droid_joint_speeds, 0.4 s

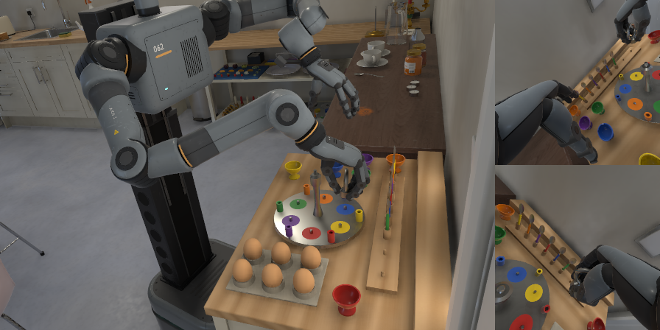R joints 40 33 -31 93 39 -72 16, 675 -126 162, 2 -1 -100, 90 43 1, 12, tips 17 33 123, 25 60 124, 6 63 125, -13 56 121. L joints 63 74 -58 119 -122 72 -116, 521 137 211, 0 0 -100, -100 0 0, 96, tips 17 13 122, 29 -106 123, 6 -107 125, -18 -107 121. Torso joints 681. Base. Camera 971 -782 655, -56 66 -50, 81 57 -14

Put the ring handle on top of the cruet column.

[-0.21, 0.05, -0.03, 0.75, -0.02, -0.33, 0.17, 1.00, -0.001, -0.006, 0.002, 0.002, 0.004, 0.001, 0.000, 0.000, 0.000, 0.000, 0.000, 0.000, 0.00, 0.00, 0.00, 0.00, 0.00, 0.00, 0.00, 0.00, 0.000, 0.000, 0.000, 0.000, 0.000, 0.000, 0.000, 0.000, 0.000, 0.000, 0.000, 0.000, 0.000, 0.000, 0.000, 0.000]
